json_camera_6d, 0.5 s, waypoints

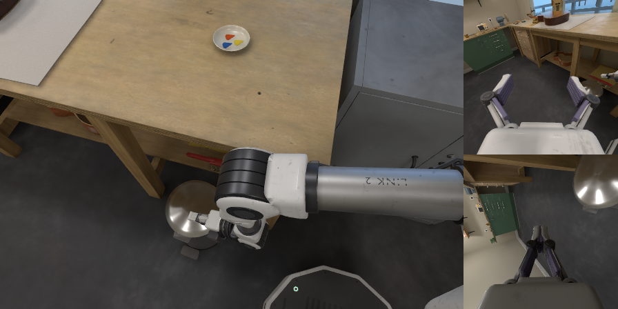R -114 188 846, -77 -3 63, 53 51 67, 0. L -256 485 247, -60 -62 50, 79 -41 45, 96. Camera 1528, 0 -45 -89
{"right": {"position": [-0.114, 0.188, 0.846], "rotation": [0.347, -0.858, 0.379, 0.530, 0.513, 0.675], "gripper": 0.000}, "left": {"position": [-0.256, 0.485, 0.247], "rotation": [0.075, -0.672, -0.737, 0.794, -0.407, 0.452], "gripper": 0.096}}

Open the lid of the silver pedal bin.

{"right": {"position": [-0.109, 0.200, 0.860], "rotation": [0.415, -0.814, 0.408, 0.447, 0.572, 0.687], "gripper": 0.000}, "left": {"position": [-0.256, 0.485, 0.248], "rotation": [0.077, -0.672, -0.736, 0.793, -0.406, 0.454], "gripper": 0.096}}
